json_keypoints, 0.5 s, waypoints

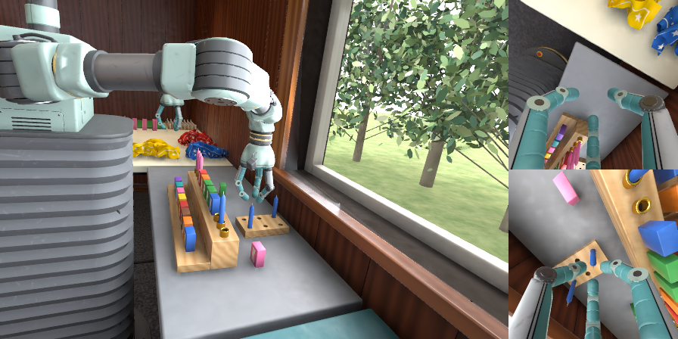R 528 -193 123, 0 0 -100, -46 89 1, 25, tips 0 -20 146, 18 10 147, -18 10 146. L 365 398 203, 0 0 -100, 54 84 0, 49, tips 0 33 146, 28 -17 147, -28 -17 147. Base. Camera 230 -884 427, 37 88 -29, 93 -36 11
{"right": {"points": [528.5, -193.6, 242.9, 538.2, -213.0, 122.8, 517.6, -173.3, 123.0], "thumb": [0.0, -20.0, 146.2], "index": [17.8, 10.4, 146.5], "middle": [-17.9, 10.1, 146.5]}, "left": {"points": [365.0, 398.8, 322.5, 383.5, 427.5, 202.4, 346.2, 369.1, 202.7], "thumb": [0.0, 32.9, 146.4], "index": [28.1, -16.5, 146.7], "middle": [-28.1, -16.5, 146.7]}, "base": [0.0, 0.0, 0.000]}

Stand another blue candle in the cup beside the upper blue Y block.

{"right": {"points": [528.3, -192.0, 202.7, 538.8, -212.4, 82.8, 518.1, -172.5, 82.6], "thumb": [0.0, -20.4, 146.3], "index": [18.0, 10.6, 146.9], "middle": [-18.1, 10.2, 146.6]}, "left": {"points": [364.9, 398.6, 322.6, 383.6, 427.7, 202.5, 345.9, 368.7, 202.7], "thumb": [0.0, 33.1, 146.5], "index": [28.2, -16.6, 146.7], "middle": [-28.2, -16.6, 146.7]}, "base": [0.1, 0.0, 0.000]}
